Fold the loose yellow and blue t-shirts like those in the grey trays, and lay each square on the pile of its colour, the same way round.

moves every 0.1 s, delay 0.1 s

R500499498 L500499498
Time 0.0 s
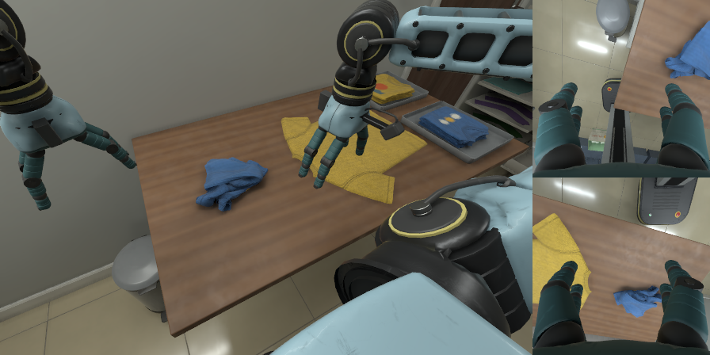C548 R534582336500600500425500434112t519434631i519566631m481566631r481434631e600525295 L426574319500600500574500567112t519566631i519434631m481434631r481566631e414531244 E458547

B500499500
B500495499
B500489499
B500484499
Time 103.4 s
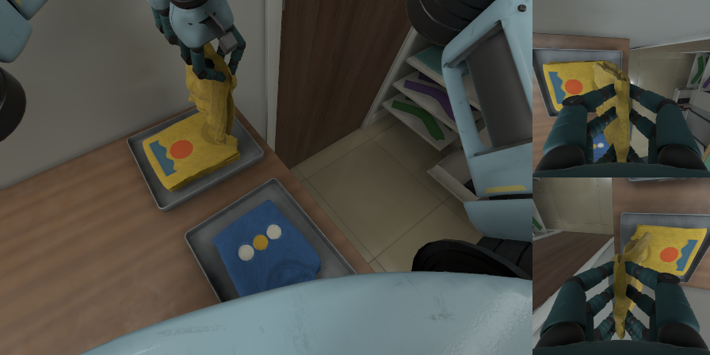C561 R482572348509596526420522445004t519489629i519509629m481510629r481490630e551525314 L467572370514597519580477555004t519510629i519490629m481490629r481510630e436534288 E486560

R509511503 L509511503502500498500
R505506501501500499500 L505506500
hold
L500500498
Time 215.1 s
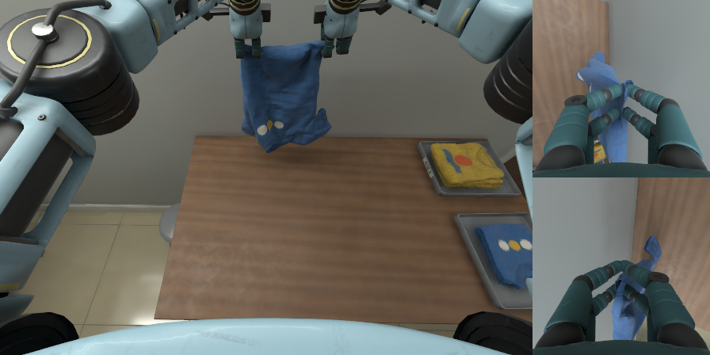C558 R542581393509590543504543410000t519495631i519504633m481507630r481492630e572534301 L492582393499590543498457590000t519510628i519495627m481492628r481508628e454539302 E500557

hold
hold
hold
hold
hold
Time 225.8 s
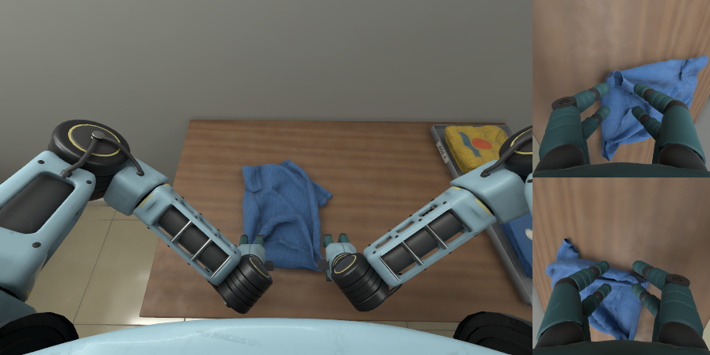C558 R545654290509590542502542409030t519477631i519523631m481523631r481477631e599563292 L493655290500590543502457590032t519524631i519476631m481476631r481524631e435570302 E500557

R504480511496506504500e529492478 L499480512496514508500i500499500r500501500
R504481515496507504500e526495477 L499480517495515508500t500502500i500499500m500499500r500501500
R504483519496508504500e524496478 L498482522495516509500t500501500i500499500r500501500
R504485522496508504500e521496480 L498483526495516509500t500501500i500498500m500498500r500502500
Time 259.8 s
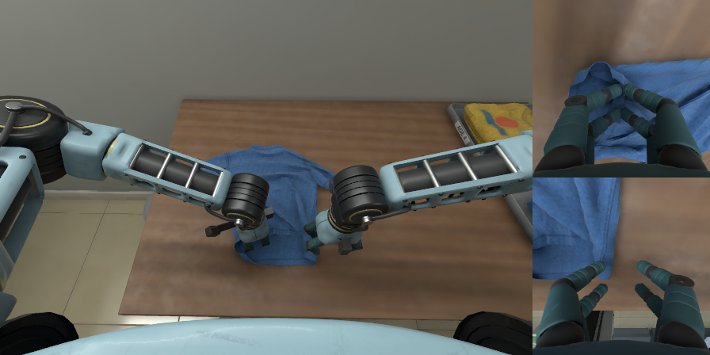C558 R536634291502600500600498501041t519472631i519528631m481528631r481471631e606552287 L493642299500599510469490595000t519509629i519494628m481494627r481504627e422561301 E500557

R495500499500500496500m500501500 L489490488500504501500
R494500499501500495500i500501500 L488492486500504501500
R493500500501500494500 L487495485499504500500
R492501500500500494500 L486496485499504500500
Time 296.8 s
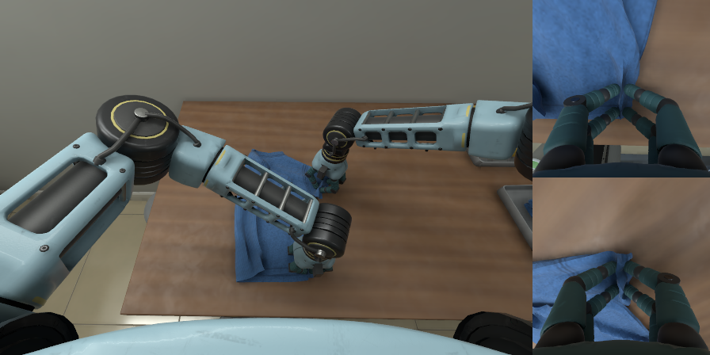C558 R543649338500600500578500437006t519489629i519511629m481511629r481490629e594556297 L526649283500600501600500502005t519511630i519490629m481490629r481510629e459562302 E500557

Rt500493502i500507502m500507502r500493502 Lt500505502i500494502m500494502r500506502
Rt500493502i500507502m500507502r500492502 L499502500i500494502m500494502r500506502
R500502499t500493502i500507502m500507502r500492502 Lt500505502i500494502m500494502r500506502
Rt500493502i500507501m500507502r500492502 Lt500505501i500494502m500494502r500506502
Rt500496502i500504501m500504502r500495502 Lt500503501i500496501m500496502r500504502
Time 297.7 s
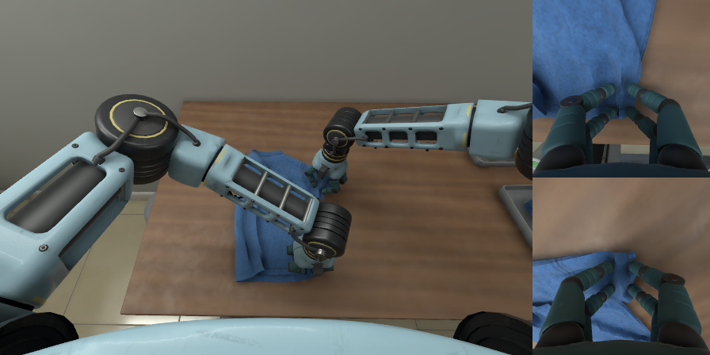C558 R543648338500600500578500437009t519487630i519512629m481512629r481488629e594555296 L526648283500600500600500502012t519515631i519486631m481487631r481514630e459562302 E500557

Rt500506498i500490497m500491497r500509497 Lt500493497i500510496m500509496
R499501499t500506498i500491496m500490496r500510496 Lt500492497i500513494m500513494r500487494
Lt500490496i500516492m500516492r500483492
R499502499t500505498i500493497m500492497r500508497 L499501499t500491496i500514493m500514493r500485493
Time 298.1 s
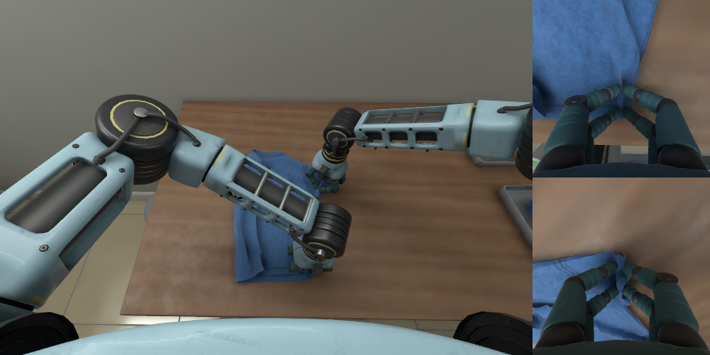C558 R542649338500600500578500437001t519490629i519507628m481509628r481491628e594555296 L526649283500600501600500502000t519509629i519493628m481492628r481508628e459562302 E500557

Rt500504499i500495498m500494498r500506498 L499502499t500492497i500512494m500513494r500487494
Rt500503500i500496499m500495499r500505499 Lt500494498i500511495m500511495r500488495
Rt500502500i500497499m500496499r500504499 Li500509496m500510496r500490496
Ri500498499m500497499r500503499 Lt500495498m500509496r500491496
Rt500501500i500499500m500499500r500501500 Lt500496499i500507497m500508497r500492497
Rt500504499i500494498m500494498r500506498 Lt500491496i500515493m500515493r500485493
Rt500509497i500487494m500487494r500514494 Lt500486493i500522487m500522487r500478487
Rt500516492i500476486m500476486r500524486 L499503499t500480488i500530479m500530479r500470479
Rt500522487i500468477m500468477r500532477 Lt500479487i500531477m500532477r500468477
Rt500523487i500468477m500467477r500533477 L499502499t500478487i500532477
Lr500468477
hold
Rr500533476
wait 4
R500500498 L499501499
R500497498500499499500 L499500499500501499500
R499493498500498499500 L499498499
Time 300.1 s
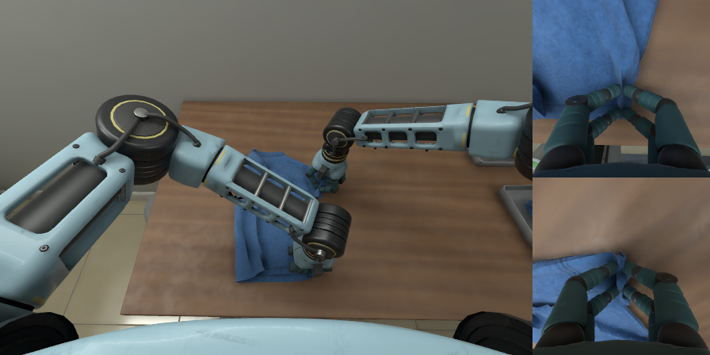C558 R542648338500600500578500437000t519491629i519507629m481508629r481492629e594555296 L526649283500600500600500502000t519509629i519493628m481493628r481508629e459562302 E500557

R497488499500498499500 L498496499500501498500
R496484499500497498500 L498495499500500498500
R494482499500496498500 L497493500500500497500
R490480499500492497500 L496492500500500496500
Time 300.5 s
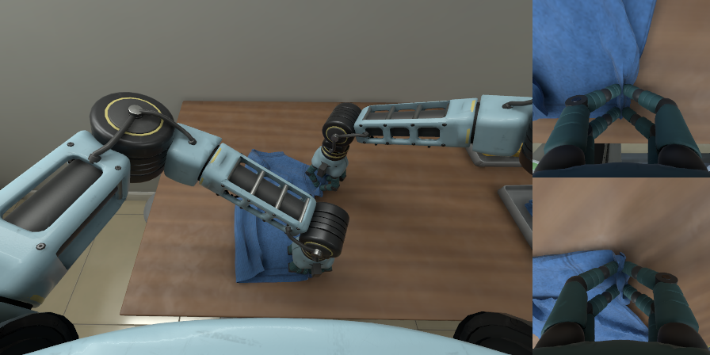C558 R542644338502600500580498440000t519491629i519507629m481508629r481492629e593553296 L526647283503600500600497501000t519508629i519493628m481493628r481508629e457561302 E500557

R486478500500489496500 L495492499500500495500
R483479500501486495500 L494492499500500495500
R482481501501485495500 L494493499500500495500
R482484500500484496500i500468476 L494494499500500496500
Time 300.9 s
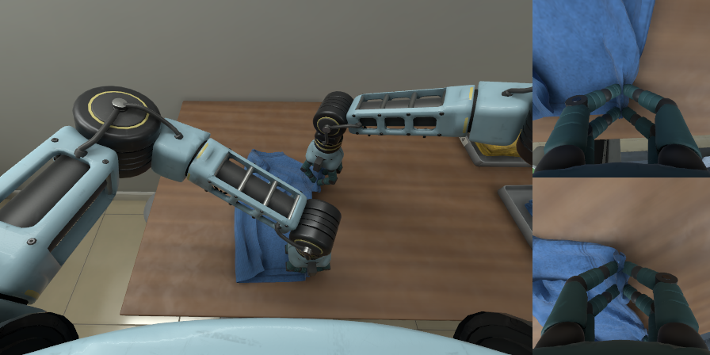C558 R537637338507600502588495452000t519491629i519507629m481508629r481492629e590549298 L524644283508600500600492501000t519508629i519493628m481493628r481508629e452560303 E500557

R482487500500484496500 L494495499500500496500
R482489500500484496500 L494496499500500496500
R482491500500485496500 L494496499500500495500
R482492501500485496500 L494497499500500495500
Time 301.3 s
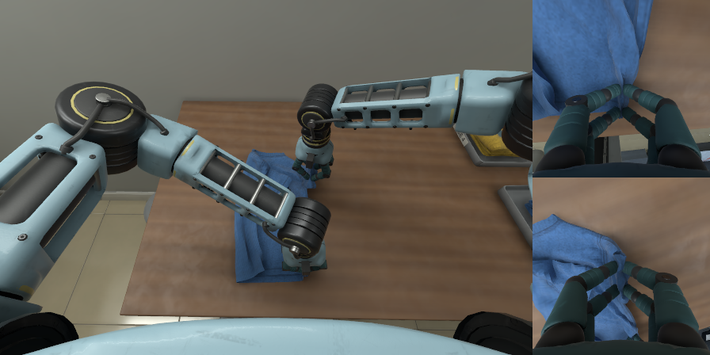C558 R531633339511599503595490470000t519491629i519507629m481508629r481492629e584548300 L522643283514599500599486501000t519508629i519493628m481493628r481508629e448559304 E500557

R482493501499485496500 L494497499500500496500
R482495500499484496500 L494498499500500496500
R482496500499484496500 L494498500500500496500
R483498500500484495500 L494499499500500496500
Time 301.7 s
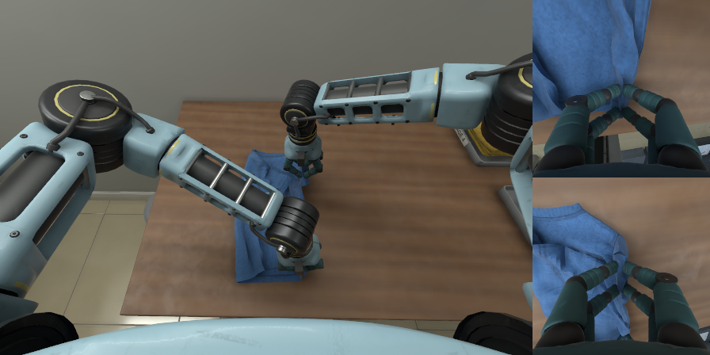C558 R525631339516599505598485488000t519491629i519507629m481508629r481492629e578547302 L521642283519598500598481501000t519508629i519493628m481493628r481508629e443559304 E500557

R482499500499484495500 L494499499500500496500
R482500500499484495500 L494499499500500495500
R482500500499485496500 L494500499500500495500
R483500500499485496500 L494500499500501495500
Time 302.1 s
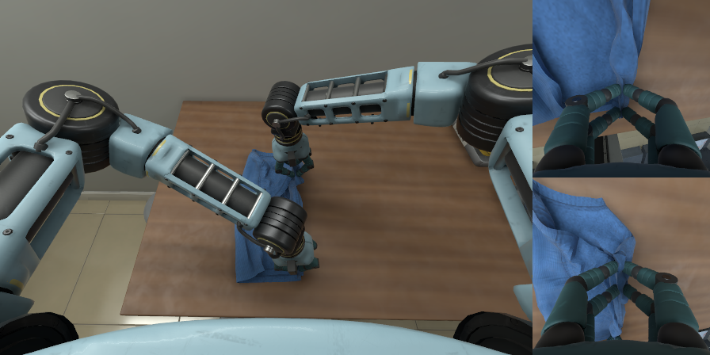C558 R519631340520598507598479507000t519491629i519507629m481508629r481492629e571547304 L519642283524597500597476501000t519508629i519493628m481493628r481508629e439559304 E500557

R483501500498485495500 L494500499500501495500
R483502500498485494500 L494500499500500495500
R483504500498485494500 L495501499500500495500
R483506500498485494500 L494502499500500495500
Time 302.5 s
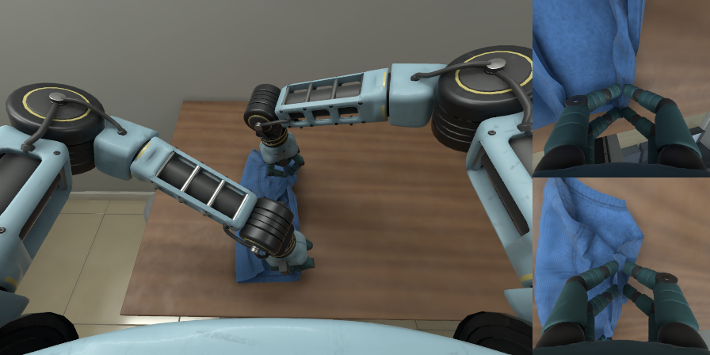C558 R513632340525596509593473525000t519491629i519507629m481508629r481492629e563549304 L517642283530595500595470501000t519508629i519493628m481493628r481508629e434559303 E500557

R483508500498485494500 L495502499500500494500
R483510500498486494500 L494503499500500493500
R484511500498487493500 L495503499500500493500
R486512499498489493500 L495504499501500493500
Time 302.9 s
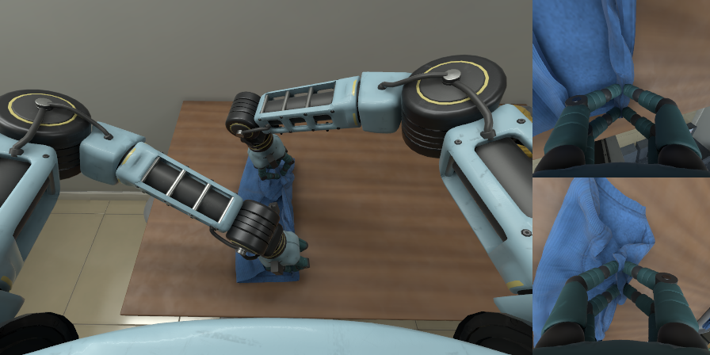C558 R508635341531594511585467541000t519491629i519507629m481508629r481492629e553552304 L516643283537593500593463501000t519508629i519493628m481493628r481508629e428561302 E500557

R489513499498491493500 L497504499501500493500
R492513499499493494500 L498504499500500493500
R495513499499495494500 L498504499500500494500
R497511499500496495500 L499503499500500495500
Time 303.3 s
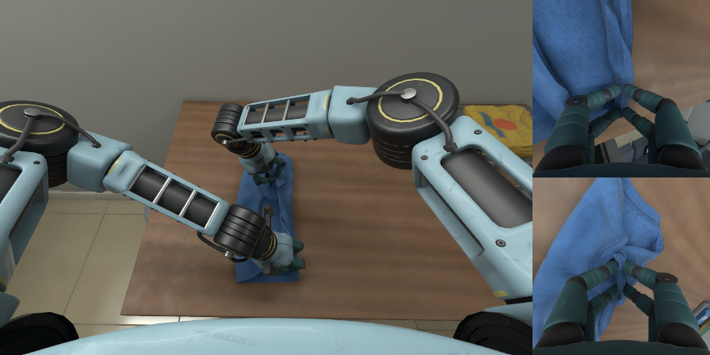C558 R505640341538592512578462550000t519491629i519507629m481508629r481492629e545557302 L515644283545590500590455501000t519508629i519493628m481493628r481508629e423564300 E500557

R498509499i500467476m500467476 L499503498500500496500
R499505499500498498500 L500502499500500497500
hold
hold
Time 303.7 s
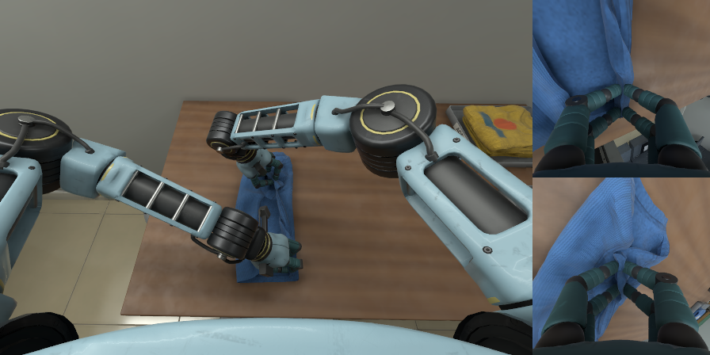C558 R504642341541590512575459552000t519491629i519507629m481508629r481492629e542559301 L515645283548588500588452501000t519508629i519493628m481493628r481508629e421565299 E500557

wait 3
R501499499 L501499499
R502499499 L502500498
hold
hold
R501500499 L501499499
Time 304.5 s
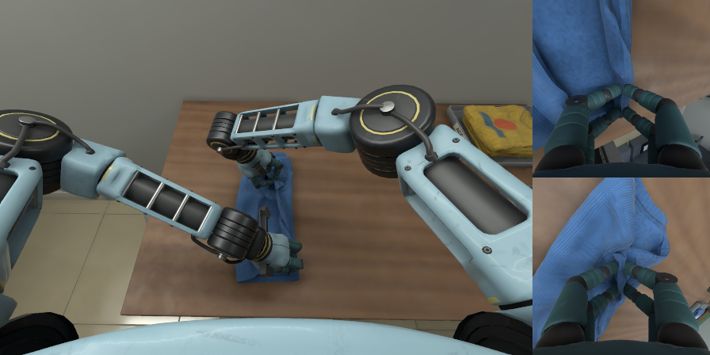C558 R504642341541591512575459552000t519491629i519507629m481508629r481492629e543559302 L515645283548588500588452501000t519508629i519493628m481493628r481508629e421566299 E500557

hold
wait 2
R501499499500500501500t499521488i500468478m500468478r500531478 L501500499500500502500t500479488i500531478m500531478r500468478
R501498500499501502500t499520489i500470480m500470480r500530480 L501499499500500503500t500480489i500529480m500529480r500470480e508493504
R502498501499501504500t499514493i500478487m500477487r500522487 L501498499500500506500t500486493i500522487m500522487r500477487
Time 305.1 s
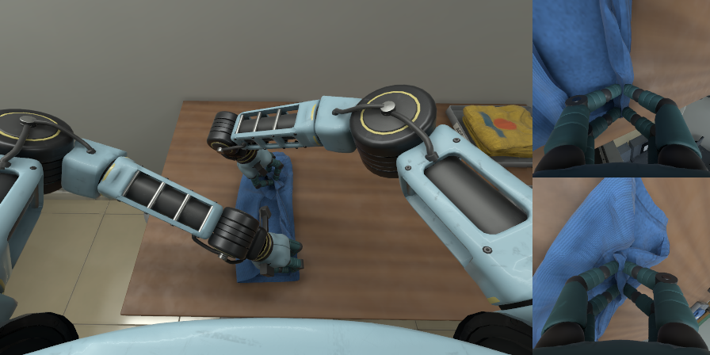C558 R504642341540591512576460552000t519491629i519507629m481508629r481492629e543559302 L515645283547588500588453501000t519508629i519493628m481493628r481508629e422565300 E500557

R502498501498500506500t499500499i500496497m500495497r500504497 L501498500501499508500t500500499i500503498m500503498r500496498
R503498500498500507500t499489502i500511502m500510502r500489502 L501499499500499509500t500511502i500488502m500488502r500511502
R503499500498500508500i500512502m500511502r500489502 L502499499500500510500i500487503m500487503r500512503
R502499500499500508500t500485502i500518502m500517502r500483502 L502499499500500511500t500514503i500483503m500483503r500517503
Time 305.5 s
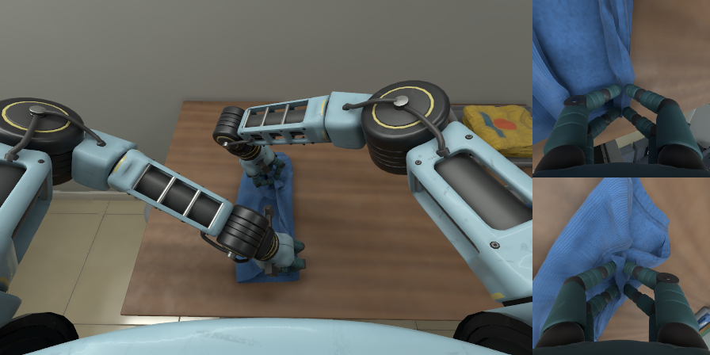C558 R505642341533594510579467552014t518484630i519514630m481514630r481486630e547558303 L515645283538593501593462502013t519516630i519487630m481486630r481514630e428562302 E500557

R502499499499499508500t500493500i500510501m500510501r500491501 L502499499500500512500t500507501i500490501m500490501r500510501
R502499499500499508500t500495500i500507500m500507500r500493500 L501499499500500512500t500505500i500493500m500494500r500506500
R502499499500500509500t500496500i500505500m500505500r500495500 L501499499500500511500t500504500i500495500m500496500r500504500
R502499499499500509500 L501499499500500511500r500503500
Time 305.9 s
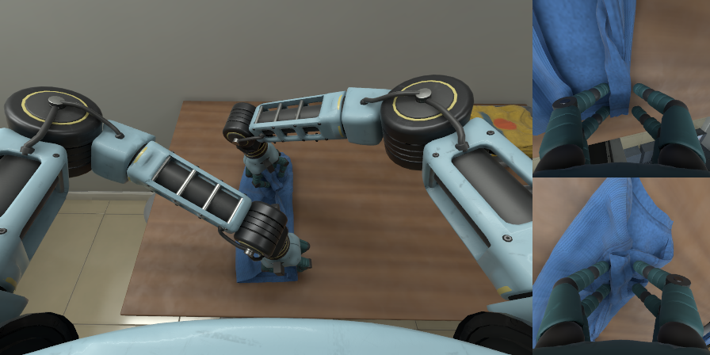C558 R505642341523597509581475553033t518475631i519525631m481525631r481475631e553556304 L515645283524597500597476502032t519524631i519476631m481476631r481524631e435560303 E500557

R501500499499500509500t500495500i500505500m500505500r500495500 L501499499500500511500t500504500i500496500m500496500r500504500
R501500499499500508500t500497500 L501499499500500511500t500503500
R501500499499500508500t500496500i500504500m500504500r500496500 L501500499500500511500t500504500i500496500m500496500r500504500
R501500499499500508500 L501500498500500511500
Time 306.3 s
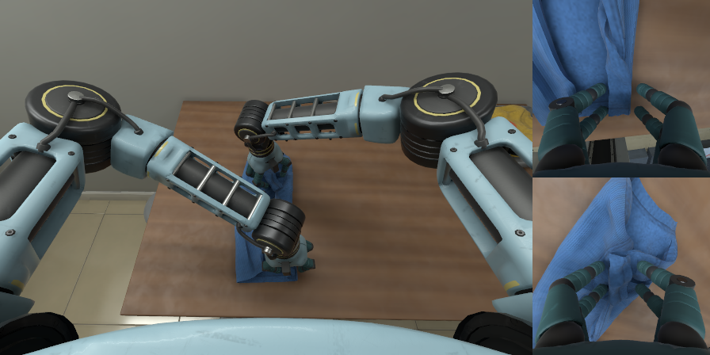C558 R505642341513599508583484553043t518470631i519529631m481529631r481471631e559556304 L515645283512599500599488502040t519529631i519472631m481472631r481528631e442558304 E500557

R501500499500500507500i500503500m500503500r500497500 L501500498500500510500t500503500i500497500m500497500r500503500
R501500499500499506500t500499500 L501499498500500508500
R501500499500500504500t500499500 L501499499500500506500t500501500
hold
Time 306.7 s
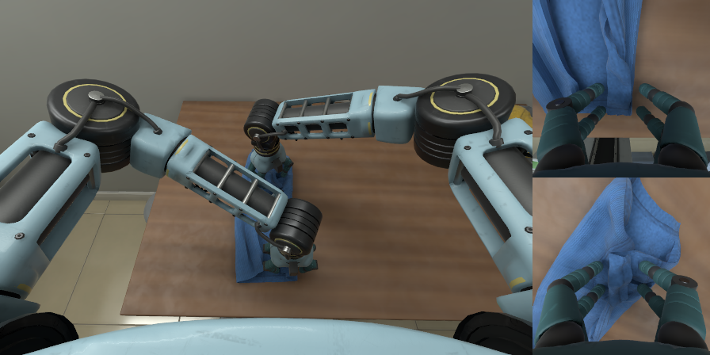C558 R505642341506600508584491554047t518469631i519532631m481532631r481468631e563557304 L515645283501600500600499502045t519531631i519470631m481469631r481531631e448558304 E500557

R500500499500500501500
hold
hold
R500499499499500501500 L499499499500500501500
R499499499499500502500 L499499499500500502500
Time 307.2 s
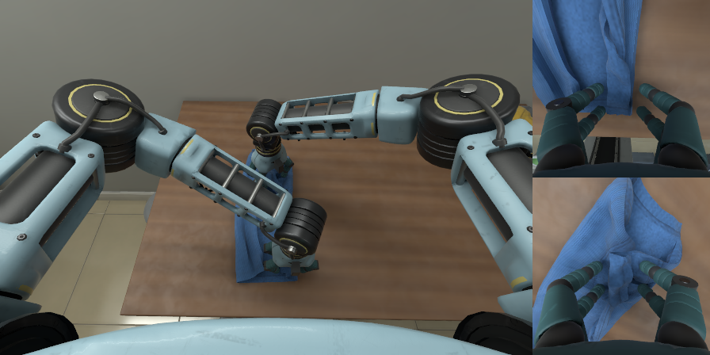C558 R505642341505600508584492554048t518468631i519532631m481532631r481468631e564557304 L515645283500600500600500502045t519531631i519469631m481469631r481531631e449558304 E500557

R499499499498500504500 L499499499500500504500
R498499498497500506500 L498498498500500505500
R497499497496500507500 L496498498500500506500
R495499496495499508500 L495498498500501507500
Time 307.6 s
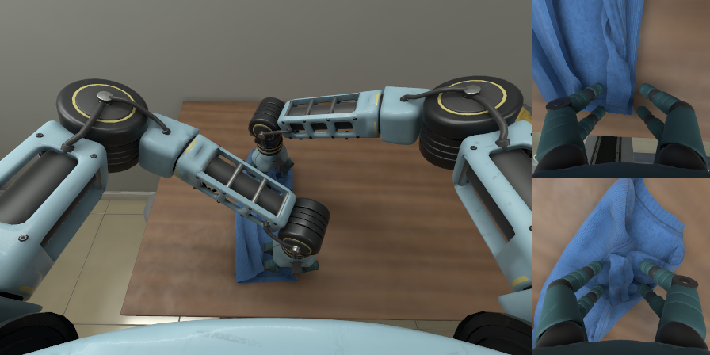C558 R504642341500600505584498554048t518468631i519532631m481532631r481468631e566558304 L514644283495600500600505502046t519531631i519469631m481469631r481531631e451558303 E500557

R494500495495499509500 L493498497500501509500
R492500494495499510500 L491498497500500509500
R491500493496500508500 L489499497500500507500
R489500492497500506500 L487500498500500505500
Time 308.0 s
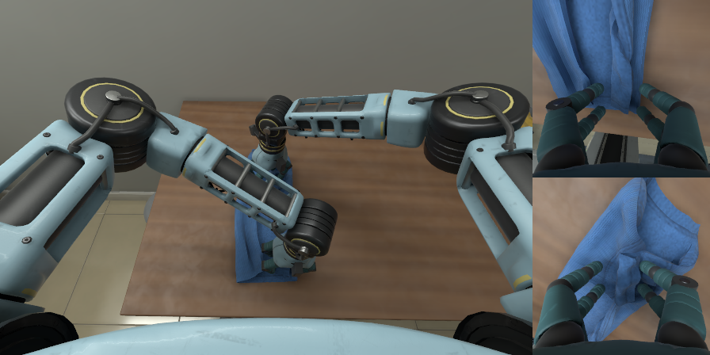C558 R502642340489599499583510554048t518468631i519532631m481532631r481468631e569560303 L512644282485599500599515501046t519531631i519469631m481469631r481531631e454557303 E500557

R486499491498500504500 L484500498500500504500
R483499489498500503500e494500500 L482500498
R482500488499500503500 L481500498500500502500e489494502
R482500488 L480500499e487493502
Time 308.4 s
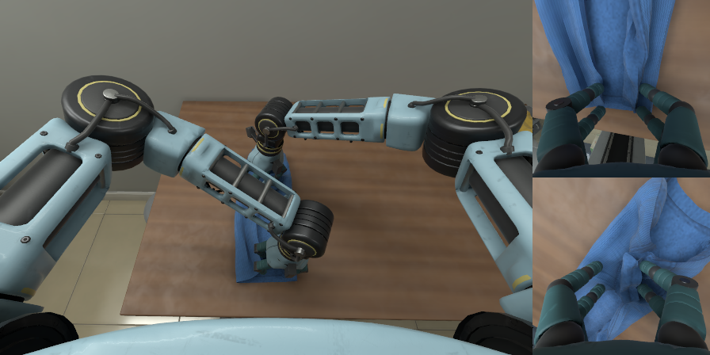C558 R497642337484599496583515554048t518468631i519532631m481532631r481468631e567560303 L506644282481598500598519501046t519531631i519469631m481469631r481531631e451556304 E500557

R482500488 L480500499
R483499487 L480500499
R485499488 L481500499
R488498489500501499500 L483498498
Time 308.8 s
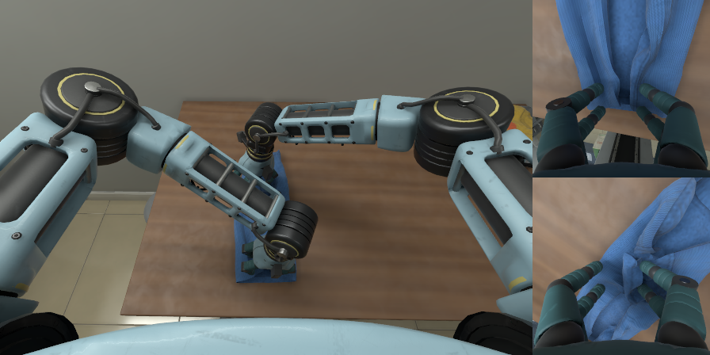C558 R491643333483598496583517554048t518468631i519532631m481532631r481468631e564561304 L499644282481598500598519501046t519531631i519469631m481469631r481531631e446554304 E500557

R491494491500501498500 L486494498500500499500
R494490492500502497500 L489490499500500498500
R496486493500502497500 L492487499501500497500
R498485494500502497500 L494485499501500497500
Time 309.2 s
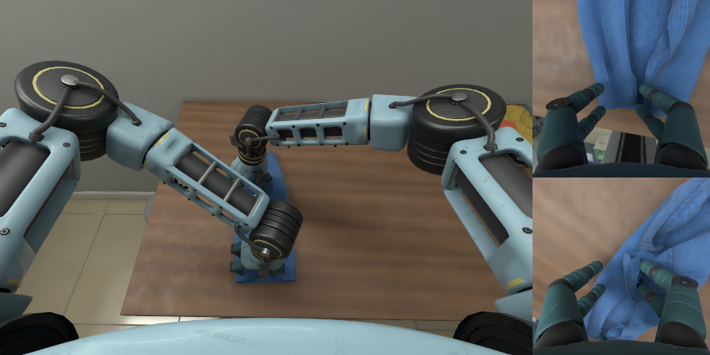C558 R488640330485599496584514553048t518468631i519532631m481532631r481468631e562559304 L495642281482598500598518501046t519531631i519469631m481469631r481531631e440551304 E500557

R499487495 L496487499500500498500
R500489497500501499500 L498490499
L499494499
L500497499500500500500
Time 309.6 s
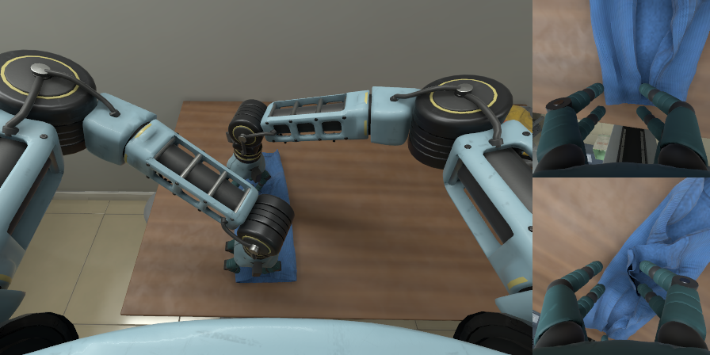C558 R488636329487599497585513551048t518468631i519532631m481532631r481468631e562556304 L493638281485599500599515501046t519531631i519469631m481469631r481531631e438549304 E500557

hold
R500499499
hold
hold
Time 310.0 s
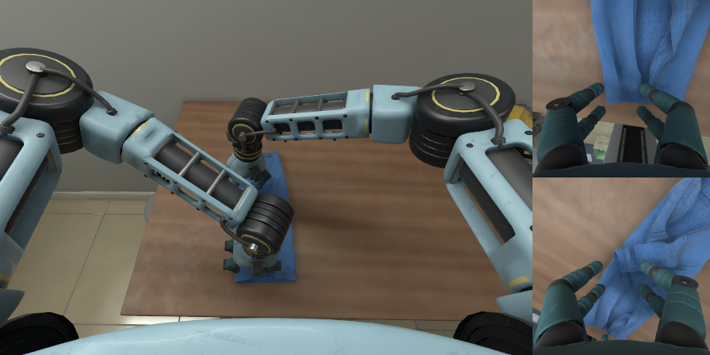C558 R488636329487599496585513551048t518468631i519532631m481532631r481468631e562556304 L493637281485599500599515501046t519531631i519469631m481469631r481531631e437549304 E500557

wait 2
R501499499 L500499499
R503494500501503499500 L498495500500497498500
R506488503501506498500t500501500i500499500m500499500r500501500 L495491500501494497500t500499500i500502500m500502500r500498500
R511482506501510497500 L490486501501490494500i500501500m500501500r500499500
R516479508501513496500 L486483501501487493500
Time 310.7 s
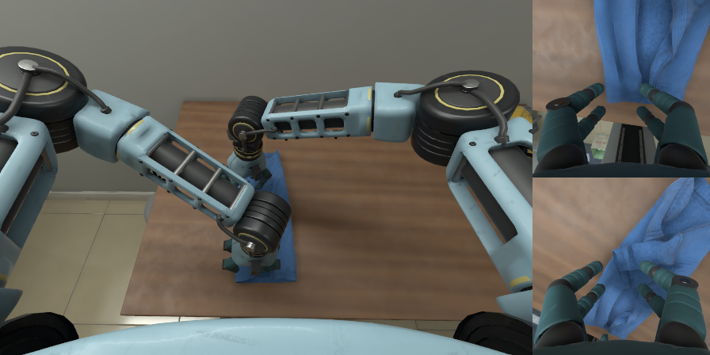C558 R489633329489599498587511548047t518468631i519532631m481532631r481468631e563554304 L492635282487599500599513505045t519531631i519470631m481470631r481530631e433547304 E500557

R520483511501516496500t500504499i500494499m500494499r500506499 L483484502501484493500t500499500
R523490512502517496500t500501500i500499500m500499500r500501500 L481488503501483494500i500501500m500501500r500498500
R526496513502518496500 L480491503501482496500t500499500r500499500
R529499514502518496500 L478493503501482497500r500498500
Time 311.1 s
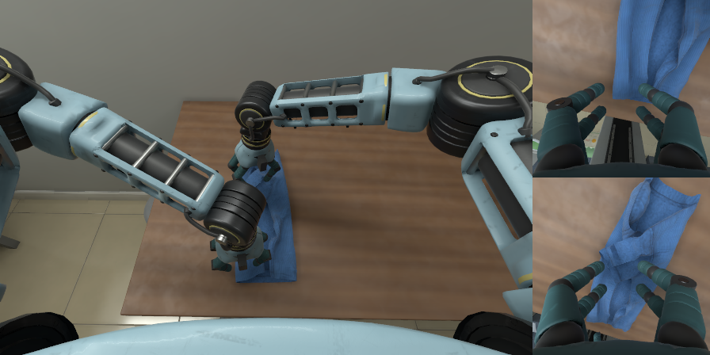C558 R496628334493600501595506531042t518471631i519529630m481529630r481471630e568550304 L487630283496600500597504524043t519530631i519470631m481470631r481529631e420545300 E500557

R531500515502518496500 L476495503501482498500t500495499i500506499m500507499r500493499
R532499515502518496500 L475496503501483498500t500499500i500501500m500501500r500498500
R528499513502515496500 L477497502500485499500t500499500r500501500
R522499510501511497500 L482498502500489499500
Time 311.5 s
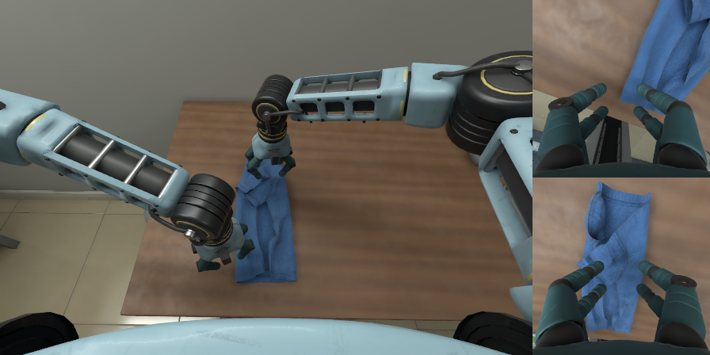C558 R507628339498600504600502509044t518470631i519530631m481530631r481470631e573549303 L478629284499600500590500544038t519527631i519473631m481474631r481526631e408544295 E500557

R514500506501507498500 L489499501500493500500r500502500
hold
hold
hold
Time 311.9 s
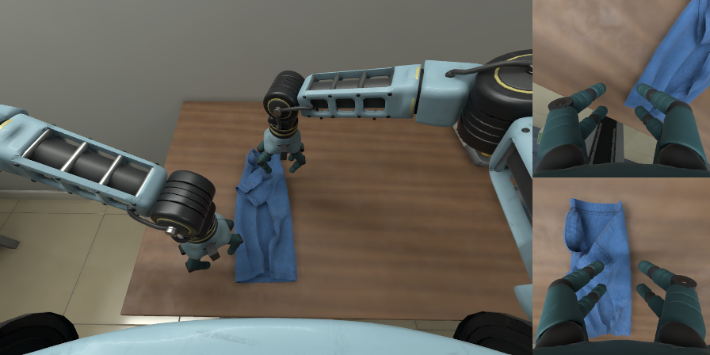C558 R511628341500600505600500501044t518470631i519530631m481530631r481470631e574548303 L475628285500600500586500551039t519528631i519472631m481472631r481528631e405544292 E500557

hold
L500499502500499500500m500501500e501496500
R501499499 L500499505500497499500i500501500r500499500
R502499499 L500498509500495499500t500496499i500506499m500507499r500493499
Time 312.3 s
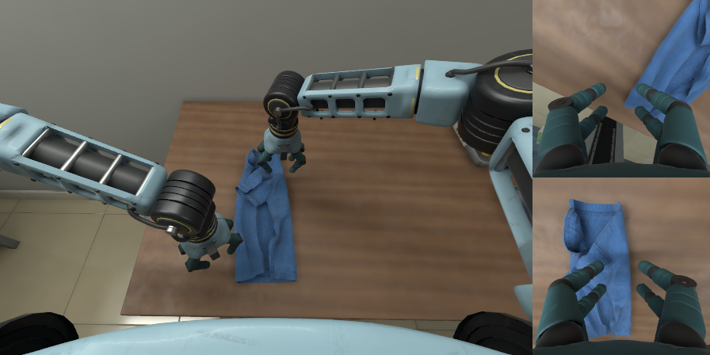C558 R511628341501600505600499501044t518470631i519530631m481530631r481470631e574548303 L475628286500600500585500553039t519528631i519472631m481472631r481528631e405543292 E500557

R503499500500500501500 L500498512501493499500t500497500i500503500m500502500r500497500
R503500500 L500497516501491499500t500493498i500511497m500511497r500489497
R503500500 L500497519501489498500t500498500i500501500m500501500r500499500
R503500500500499501500 L500496523501488498500t500495499i500509498m500510498r500490498
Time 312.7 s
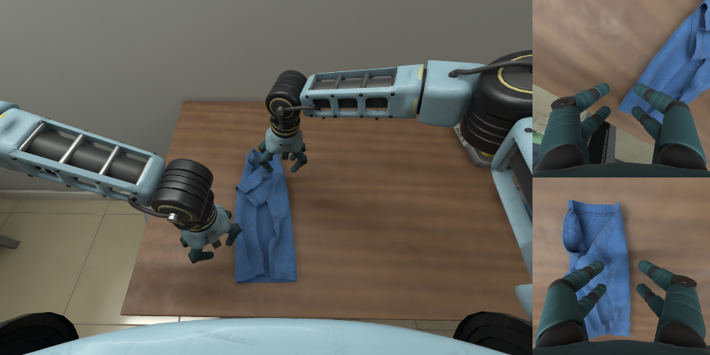C558 R512628342500600505600500501044t518470631i519530631m481530631r481470631e575549303 L474627291502600500579498561026t519522630i519479630m481480630r481520630e403543291 E500557

R504500501 L500496526501486498500t500499501i500499501m500499501r500501501
R504500501500500501500 L501497528501485498500t500495499i500509498m500509498r500491498
R504501501500500502500 L502498528501484498500t500498501i500499501m500499501r500501501
R504501501 L503498529501484497500t500495499i500509498m500509498r500491498
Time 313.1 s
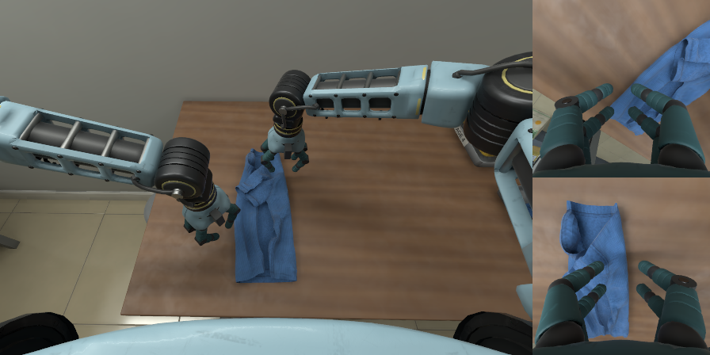C558 R513629342498600505600501502044t518470631i519530631m481530631r481470631e577549303 L475626301504600502567496574018t519519630i519484629m481484629r481516629e402544290 E500557

R504501502 L503498529501484497500t500499501i500499502m500499502r500501502
R504501502500500501500 L504498529501484497500t500495499i500509498m500509498r500491498
R503501502 L504499528501483498500t500498501i500499502m500498502r500502502e505499504
R503501501500500501500 L505499528501484498500t500494498i500508497m500509497r500491497
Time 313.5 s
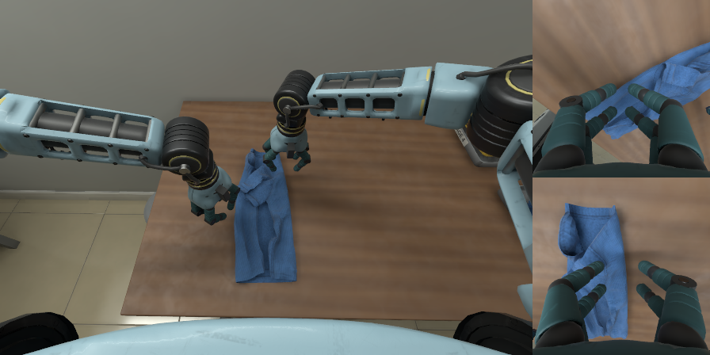C558 R514629343497600505600503502044t518470631i519530631m481530631r481470631e578549302 L476626311507600503551494586010t519515630i519488629m481489629r481511630e403544291 E500557

R503501501500500501500 L505500528502484498500t500499501i500498502m500498502r500502502
R503502502 L507500528501485497500t500497499i500506498m500506498r500493498
R503502502500500501500 L508502528501486497500t500500502i500498502m500497502r500503502
R503503503 L509504528501487497500t500496499i500506498m500507498r500493498
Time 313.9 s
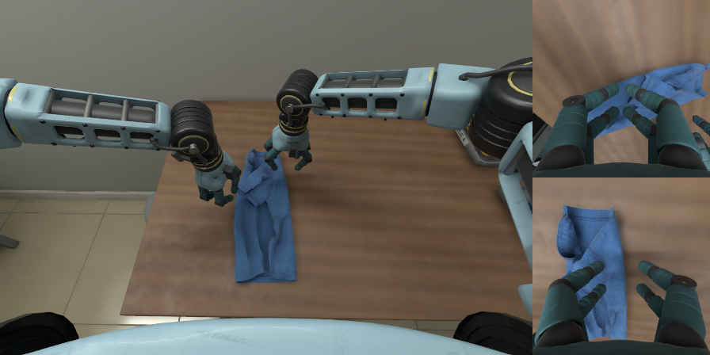C558 R515630344496600505600504502044t518470631i519530631m481530631r481470631e578550302 L478626321509599505535492593005t519512630i519491629m481491629r481509630e406545293 E500557

R503503503500500501500 L510505528501488497500t500499501i500498502m500498502r500502502
R503504503 L511506528501488497500t500496499i500507498m500507498r500493498
R502505503500500501500 L512508527501488496500t500499501i500499502m500498502r500502502
R502506503 L511509527501488496500t500496498i500507497m500507497r500493497
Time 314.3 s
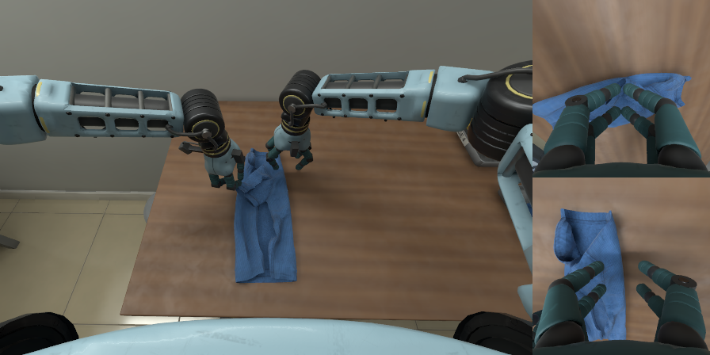C558 R516631346495600505600505502044t518470631i519530631m481530631r481470631e578551302 L482628331512599507520491597000t518509630i519493629m481493630r481507630e410547296 E500557

R501506503 L510510526501487497500t500498501i500501502m500502501r500498501
R500506503 L509511525501487497500t500497501i500502502m500503501r500497501
R500507503500500501500 L507512524501488497500i500502502
R499509503 L505514522501491498500t500498499i500502499m500503499r500497499
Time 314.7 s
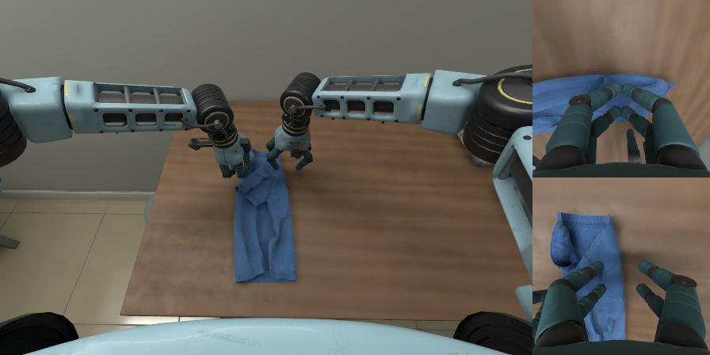C558 R516634347494600504600506502044t518470631i519530631m481530631r481470631e578553302 L485632341514599509505490599000t518507632i519494632m481493632r481507632e416551299 E500557

R499510503499500501500 L503517521501494499500t500495498i500507497m500508497r500492497
R499511502499500500500 L501519520500496499500m500507497
R499510501498500500500 L501520519
R499510500 L501518517
